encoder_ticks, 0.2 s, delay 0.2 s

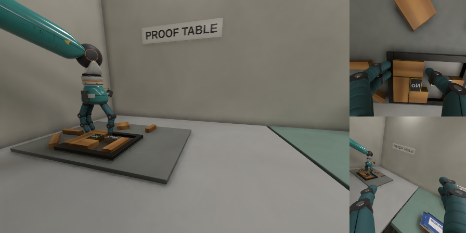R joints 17 62 35 131 116 -57 59, 355 -231 1268, 52 85 -7, 82 -47 33, 126, tips 0 -75 146, 12 74 147, -12 74 147. L joints 71 116 -87 105 -74 65 -59, 289 571 948, 0 1 -100, 50 -86 -1, 72, tips 0 46 146, 12 -43 147, -12 -43 147. Torso joints 487. Base. Head 46 13. Camera 173 67 1096, 68 70 -23, 72 -70 0
2236,2751,2450,3541,3365,1395,2717,126,0,-75,146,12,74,147,-12,74,147,2850,3372,1057,3244,1204,2792,1382,72,0,46,146,12,-43,147,-12,-43,147,487,0,0,2048,2570,2201

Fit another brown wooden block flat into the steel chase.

2236,2751,2450,3541,3365,1395,2717,126,0,-75,146,12,74,147,-12,74,147,2857,3381,1072,3243,1210,2815,1378,77,0,48,146,12,-47,147,-12,-46,147,487,0,0,2048,2570,2200
